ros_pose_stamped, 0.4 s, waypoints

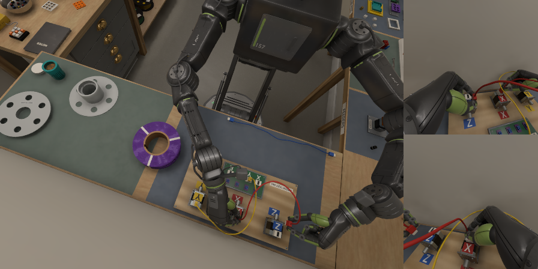R 699 55 99, 7 72 -69, 100 -4 6, 0, tips 16 43 124, 17 52 126, 6 45 63, -10 43 56, -22 42 51. L 660 206 136, 6 -70 -72, -100 -9 0, 2, tips 13 -35 125, 16 -60 127, 7 -45 63, -10 -42 56, -22 -41 51. Base. Camera 703 -105 717, -35 -6 -94, -33 94 7
right_pose: {position: {x: 0.6988, y: 0.0548, z: 0.0993}, orientation: {x: -0.654, y: -0.644, z: -0.304, w: 0.255}}
right_gripper: {position: 0.0000}
right_thumb: {thumb_x: 0.0159, thumb_y: 0.0428, thumb_z: 0.1245}
right_index: {index_x: 0.0170, index_y: 0.0522, index_z: 0.1257}
right_middle: {middle_x: 0.0062, middle_y: 0.0446, middle_z: 0.0633}
right_ring: {ring_x: -0.0097, ring_y: 0.0433, ring_z: 0.0557}
right_little: {little_x: -0.0217, little_y: 0.0417, little_z: 0.0509}
left_pose: {position: {x: 0.6604, y: 0.2057, z: 0.1357}, orientation: {x: 0.683, y: -0.626, z: 0.279, w: 0.254}}
left_gripper: {position: 0.0024}
left_thumb: {thumb_x: 0.0135, thumb_y: -0.0348, thumb_z: 0.1245}
left_index: {index_x: 0.0160, index_y: -0.0597, index_z: 0.1266}
left_middle: {middle_x: 0.0067, middle_y: -0.0447, middle_z: 0.0633}
left_ring: {ring_x: -0.0101, ring_y: -0.0424, ring_z: 0.0558}
left_little: {little_x: -0.0218, little_y: -0.0414, little_z: 0.0508}
base: {forward: 0.0000, left: 0.0000, turn_left: 0.000}

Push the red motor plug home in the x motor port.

right_pose: {position: {x: 0.6977, y: 0.0543, z: 0.0827}, orientation: {x: -0.658, y: -0.644, z: -0.296, w: 0.254}}
right_thumb: {thumb_x: 0.0161, thumb_y: 0.0575, thumb_z: 0.1194}
right_index: {index_x: 0.0191, index_y: 0.0373, index_z: 0.1199}
right_middle: {middle_x: 0.0062, middle_y: 0.0441, middle_z: 0.0636}
right_ring: {ring_x: -0.0098, ring_y: 0.0435, ring_z: 0.0555}
right_little: {little_x: -0.0210, little_y: 0.0406, little_z: 0.0516}
left_pose: {position: {x: 0.6624, y: 0.2063, z: 0.1337}, orientation: {x: 0.681, y: -0.626, z: 0.283, w: 0.254}}
left_gripper: {position: 0.0003}
left_thumb: {thumb_x: 0.0153, thumb_y: -0.0458, thumb_z: 0.1214}
left_index: {index_x: 0.0169, index_y: -0.0483, index_z: 0.1229}
left_middle: {middle_x: 0.0067, middle_y: -0.0448, middle_z: 0.0632}
left_ring: {ring_x: -0.0103, ring_y: -0.0427, ring_z: 0.0555}
left_little: {little_x: -0.0213, little_y: -0.0411, little_z: 0.0510}
base: {forward: -0.0002, left: -0.0004, turn_left: 0.000}
